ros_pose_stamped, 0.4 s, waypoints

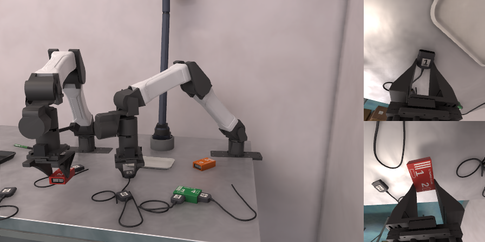R 437 -236 62, 1 1 -100, -1 100 1, 44. L 307 -71 14, 1 0 -100, -29 96 0, 34. Camera 1211 153 411, -97 -6 -24, -6 100 1
right_pose: {position: {x: 0.4369, y: -0.2360, z: 0.0619}, orientation: {x: -0.005, y: 1.000, z: 0.004, w: 0.004}}
right_gripper: {position: 0.0444}
left_pose: {position: {x: 0.3071, y: -0.0707, z: 0.0136}, orientation: {x: -0.147, y: 0.989, z: 0.001, w: 0.005}}
left_gripper: {position: 0.0338}

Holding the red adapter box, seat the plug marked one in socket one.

right_pose: {position: {x: 0.4455, y: -0.2278, z: 0.0593}, orientation: {x: 0.003, y: 0.999, z: 0.028, w: 0.024}}
right_gripper: {position: 0.0344}
left_pose: {position: {x: 0.3067, y: -0.0701, z: 0.0193}, orientation: {x: -0.147, y: 0.989, z: 0.003, w: 0.004}}
left_gripper: {position: 0.0238}
